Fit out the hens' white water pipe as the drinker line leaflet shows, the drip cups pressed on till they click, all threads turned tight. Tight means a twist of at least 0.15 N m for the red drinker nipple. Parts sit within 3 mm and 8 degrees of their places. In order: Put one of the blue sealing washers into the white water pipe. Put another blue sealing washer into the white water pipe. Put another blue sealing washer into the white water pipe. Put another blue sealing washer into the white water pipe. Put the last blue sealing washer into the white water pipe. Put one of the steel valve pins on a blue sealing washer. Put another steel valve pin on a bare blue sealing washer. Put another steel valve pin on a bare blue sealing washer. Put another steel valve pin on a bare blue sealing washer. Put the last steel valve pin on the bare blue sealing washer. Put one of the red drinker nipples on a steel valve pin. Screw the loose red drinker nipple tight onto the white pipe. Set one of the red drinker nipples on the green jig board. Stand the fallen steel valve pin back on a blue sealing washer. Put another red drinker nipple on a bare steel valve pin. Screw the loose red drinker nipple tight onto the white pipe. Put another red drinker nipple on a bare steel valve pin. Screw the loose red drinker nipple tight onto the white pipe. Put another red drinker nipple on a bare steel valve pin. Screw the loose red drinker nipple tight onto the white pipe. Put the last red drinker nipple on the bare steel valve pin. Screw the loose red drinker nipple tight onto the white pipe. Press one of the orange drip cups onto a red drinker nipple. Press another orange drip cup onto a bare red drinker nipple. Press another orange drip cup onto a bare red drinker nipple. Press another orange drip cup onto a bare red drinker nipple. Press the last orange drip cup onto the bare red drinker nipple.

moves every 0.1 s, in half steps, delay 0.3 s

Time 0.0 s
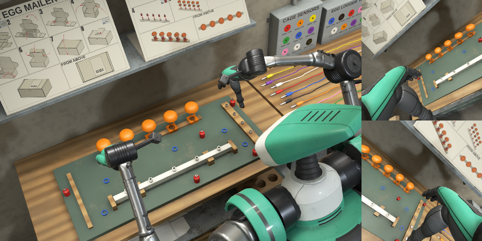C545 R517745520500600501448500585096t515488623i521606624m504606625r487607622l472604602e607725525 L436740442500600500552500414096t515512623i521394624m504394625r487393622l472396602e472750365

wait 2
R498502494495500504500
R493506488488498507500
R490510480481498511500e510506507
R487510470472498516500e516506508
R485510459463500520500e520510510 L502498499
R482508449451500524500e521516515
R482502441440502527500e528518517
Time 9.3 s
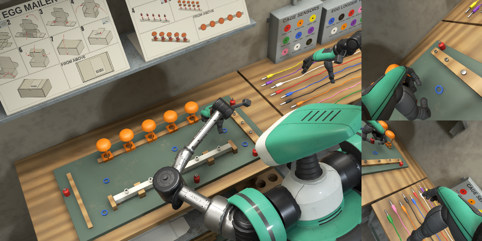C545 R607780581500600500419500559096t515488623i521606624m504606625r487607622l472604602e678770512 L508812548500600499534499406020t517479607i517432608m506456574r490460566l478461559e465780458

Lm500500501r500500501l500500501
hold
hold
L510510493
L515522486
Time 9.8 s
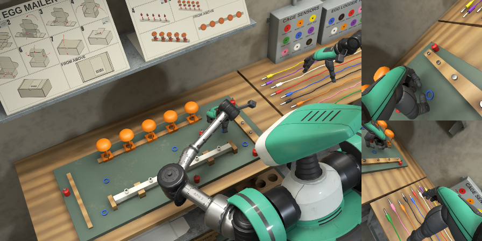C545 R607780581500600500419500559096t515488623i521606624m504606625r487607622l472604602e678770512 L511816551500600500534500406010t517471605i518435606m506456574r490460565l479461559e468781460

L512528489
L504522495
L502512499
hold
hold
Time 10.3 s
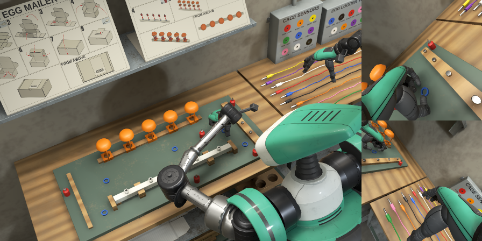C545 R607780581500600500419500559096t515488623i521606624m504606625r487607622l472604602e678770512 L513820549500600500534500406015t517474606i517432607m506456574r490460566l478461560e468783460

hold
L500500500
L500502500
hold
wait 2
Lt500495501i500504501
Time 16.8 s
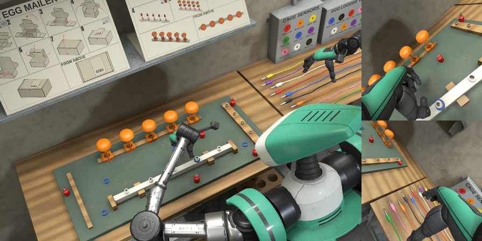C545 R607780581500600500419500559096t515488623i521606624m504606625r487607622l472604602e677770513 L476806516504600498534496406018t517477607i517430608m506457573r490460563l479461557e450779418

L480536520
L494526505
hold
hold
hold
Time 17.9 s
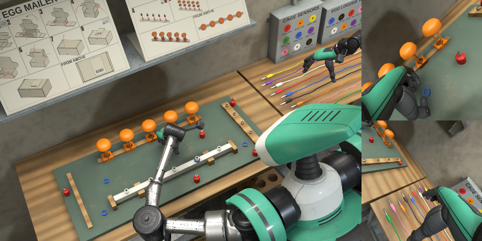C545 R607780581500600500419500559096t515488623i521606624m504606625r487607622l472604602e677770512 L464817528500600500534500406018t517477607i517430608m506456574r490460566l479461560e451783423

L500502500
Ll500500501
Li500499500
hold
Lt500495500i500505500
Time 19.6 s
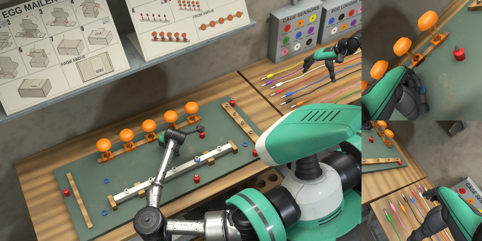C545 R607780581500600500419500559096t515488623i521606624m504606625r487607622l472604602e678770512 L464821529500600500534500406008t517470606i518437607m506456572r490460564l479461558e451785423

L490446436505502486500t500493497m500500497r500500497l500500498
L483454413507500482500
L482464401507500480500m500500497r500499497l500499498
L483472400506500481500
L486478401506502481500m500500497l500499498
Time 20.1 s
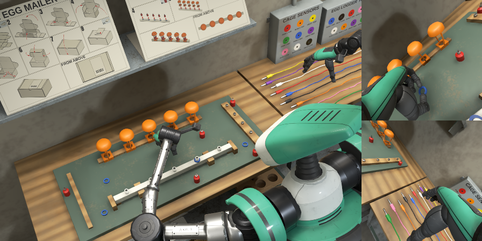C545 R607780581500600500419500559096t515488623i521606624m504606625r487607622l472604602e677770512 L462810519506600503533500406007t518470607i518438608m506456567r490460560l479460554e450781416

L492488416504502485500m500499498r499499499
L503500443503500490500
L509506471501500494500
Lm500499499r500499499l500499499
hold
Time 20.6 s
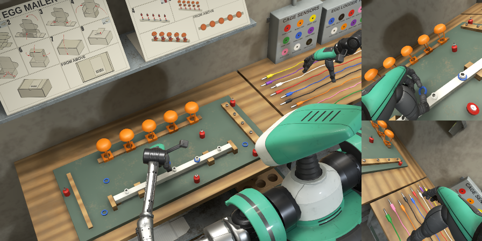C545 R607780581500600500419500559096t515488623i521606624m504606625r487607622l472604602e677770512 L460804496520598508533501406008t518470607i518438608m506456563r490459557l478459552e454774387

hold
L500500500
L504504502500500497500
L511512504503500490500
L516516508503500488500
L518516507502500489500
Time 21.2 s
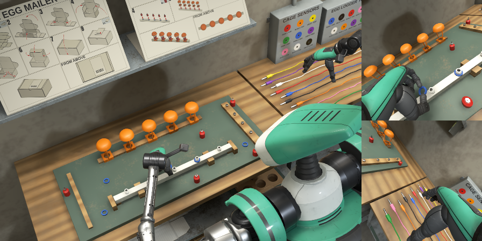C545 R607780581500600500419500559096t515488623i521606624m504606625r487607622l472604602e678770512 L461805494522597508533500406008t518470607i518438608m506455562r490458556l478458551e456773383

L515514506
L511510504
L507506502500500503500
L503504500497500510500
L503506500495500516500
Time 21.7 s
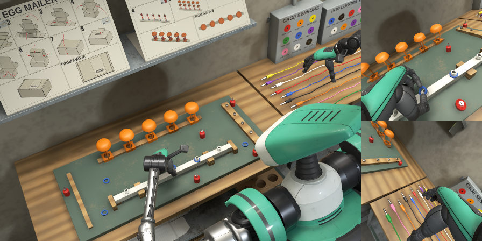C545 R607780581500600500419500559096t515488623i521606624m504606625r487607622l472604602e677770512 L465808496530595509533499406008t518470607i518438608m506455562r490458556l478458551e456773383

L503506500492500523500
L503508500491500524500
L500510500492500523500
L500510500495500516500
hold
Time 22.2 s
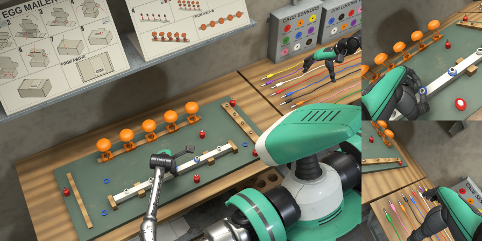C545 R607780581500600500419500559096t515488623i521606624m504606625r487607622l472604602e677770512 L465810496520598506533499406008t518470607i518438608m506455562r490458556l478458551e455774386

hold
hold
L500500500t500496499i500504499
L500502500t499500500i500501500
Lt500501500i500499500
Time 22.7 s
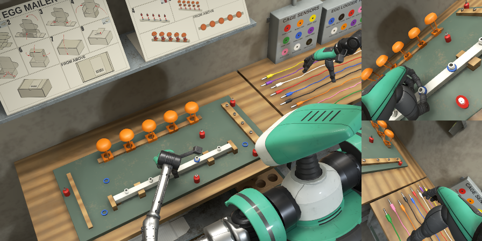C545 R607780581500600500419500559096t515488623i521606624m504606625r487607622l472604602e677770512 L465812496508600502533499406008t518470607i518438608m506455562r490458556l478458551e454775388

L502498499t500502500i500498500
L500492500t500503500i500497500
L497484500t500504500i500495500m500501502r500501502l500501501
L480474500t499505500i499493500m500501505r500503503
L459466498m500501506r500501506l501502505
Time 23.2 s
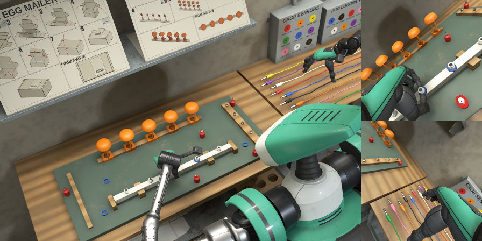C545 R607780581500600500419500559096t515488623i521606624m504606625r487607622l472604602e678770512 L465812496508600502533499406010t518471607i518437608m506455562r490458556l478458551e454775388

L425472496500500503500m500500506r500501504l501501504
L401486494t500501499m500500506r500500503l501501506
L389496495498500504500m500501505r500500502
L386500495498500504500r500500502l500501504
L388502496499500506500m500500502r500500502l500500502e495500514
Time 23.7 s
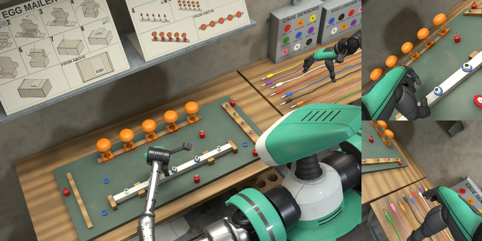C545 R607780581500600500419500559096t515488623i521606624m504606625r487607622l472604602e677770512 L454806495507600502533499406019t517477607i517429608m506456569r490460562l479460555e454775388

L389502495499500506500r500500502l500500501
L389500495499500506500r500500502
L389508495499500506500
L392520495
L402532495498500504500
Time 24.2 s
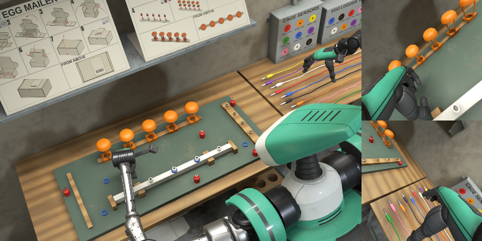C545 R607780581500600500419500559096t515488623i521606624m504606625r487607622l472604602e678770512 L424806494504600501533499406019t517477606i517429608m506456574r490460565l478461559e453775391

L433542497
L464542499501500504500
L489528498
hold
hold
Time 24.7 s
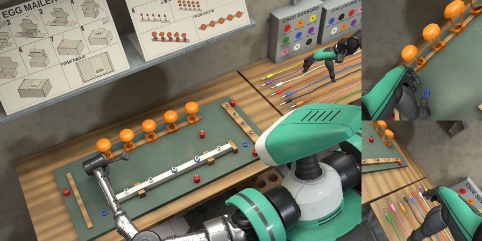C545 R607780581500600500419500559096t515488623i521606624m504606625r487607622l472604602e678770512 L401814493501600500533499406019t517477606i517429608m506456574r490460566l478461559e451779400

hold
L497514502t500498500i500502499
L495526504i500503499
L495528504i500502500
L498520501i500502500
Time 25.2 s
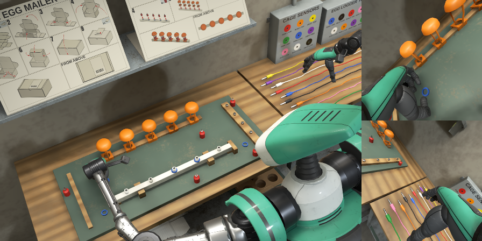C545 R607780581500600500419500559096t515488623i521606624m504606625r487607622l472604602e678770512 L400816493500600500533500406019t517477606i517429608m506456574r490460566l478461559e451779400

L500510500t500496499i500504499m500500498r500500498l501500498
Lt500500501i500499500m500501500r500500501l501500500
Li500499500m500500501r500500501
Lt500502501m500500501l500500501
Lt500498500i500503501
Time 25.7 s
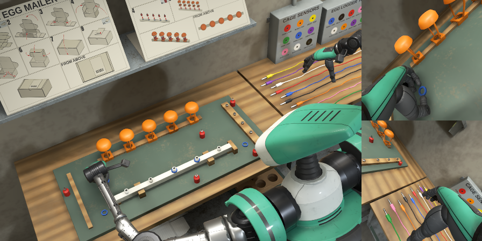C545 R607780581500600500419500559096t515488623i521606624m504606625r487607622l472604602e678770512 L400821494500600500533500406013t517473606i517434607m506456573r490460565l479461559e451781400

Lt500495500i500504501
Li501505501
Li501505500
Lt501498500i501505500
Lt500502499i500501499
Lt500500498i500502498m500500499r500500499
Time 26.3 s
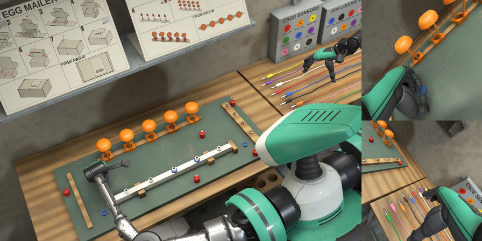C545 R607780581500600500419500559096t515488623i521606624m504606625r487607622l472604602e678770512 L400821494500600500533500406009t517470607i518436608m506457574r490460566l479461559e451781400

Lt500498498i500503498m500500497r500500497l500500498
L500498500
L500490500t500497499i500504499m500500497r500500497l500500497
L503478498500498500500t500496499i501505498m500500497r500500497e497490500
L514460495500498497500i501506498m500500497r500500497l501499498e500482490
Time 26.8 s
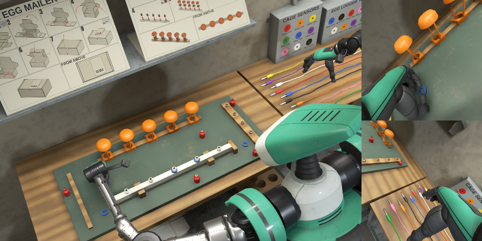C545 R607780581500600500419500559096t515488623i521606624m504606625r487607622l472604602e678770512 L400821494500600500533500406008t517470606i518438607m506456572r490460564l479461558e451781400

L532446489501500494500t500495498i501507497m500500497r500500497l501499498
L559444482504500489500
L583452474506500485500t500494497i501508497m500500497r500499497l500500498
L596464469507500482500
L601472468506500481500m500500497l500500498
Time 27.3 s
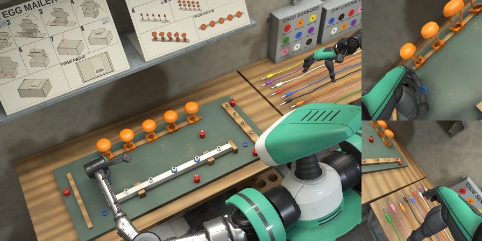C545 R607780581500600500419500559096t515488623i521606624m504606625r487607622l472604602e677770512 L404813493503600501534500406007t517470607i518438608m506456568r490460560l479460555e451778398

L602478469506500481500
L599486472504502482500m500499498r499499498l500499498
L581496482505502486500
L557506493503500490500
L529508499r500498499l500499499
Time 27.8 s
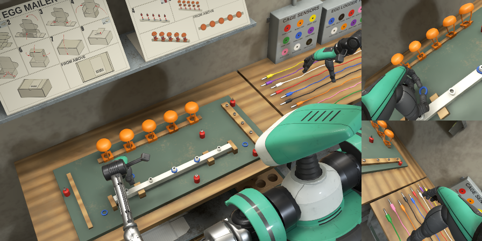C545 R607780581500600500419500559096t515488623i521606624m504606625r487607622l472604602e677770512 L429805485517598506534500406007t517470607i518438608m506456564r490459558l479460552e456772382

hold
hold
hold
L507506502506500488500
L514512505511500477500
L514516505511500477500
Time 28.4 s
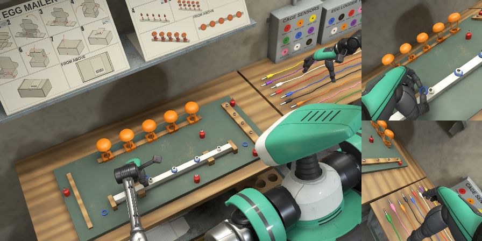C545 R607780581500600500419500559096t515488623i521606624m504606625r487607622l472604602e677770512 L440805483522597508534500406008t517470607i518438608m506455563r490457555l478458551e460769376

L512512503506500485500
L510510503
L510506503
L507504502499500506500
L504504502497500512500
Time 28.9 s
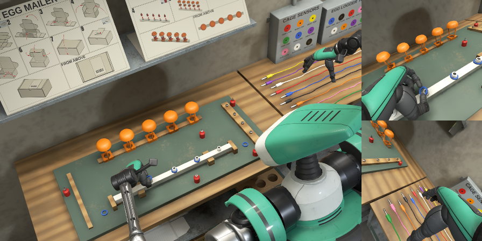C545 R607780581500600500419500559096t515488623i521606624m504606625r487607622l472604602e677770512 L443808485535593514534501406008t517470607i518438608m506455563r490457555l478458551e460769375

L501506502493500520500
L503508500491500524500
L502510499491500524500
L500510500493500520500
hold
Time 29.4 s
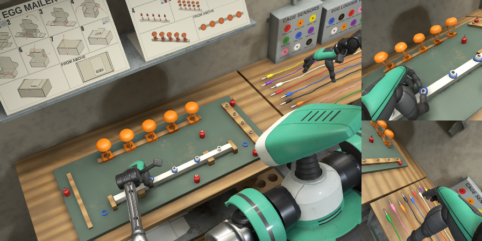C545 R607780581500600500419500559096t515488623i521606624m504606625r487607622l472604602e677770512 L444810485529595512534501406008t517470607i518438608m506455563r490457555l478458551e460769375

L500502500
hold
hold
Lt500497498i501504498
L500502500t501500500i500501500
Lt500501500i500499500
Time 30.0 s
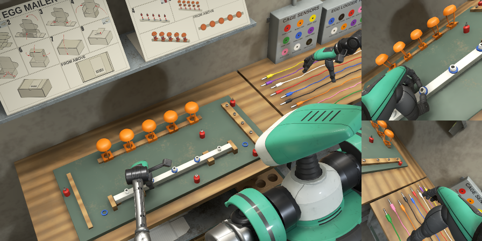C545 R607780581500600500419500559096t515488623i521606624m504606625r487607622l472604602e677770512 L444812485516599507534501406008t517470607i518438608m506455563r490457555l478458551e460769376

L500498500t500502500i500498500
L502492499t499503500i499497500
L499488498t499506500i499493500m500501504r500502504l500501503
L490476493i499493499m500500506
L475466483500500503500m500500506r500502507l501502506
L449472465498496504500m500500506l500501503
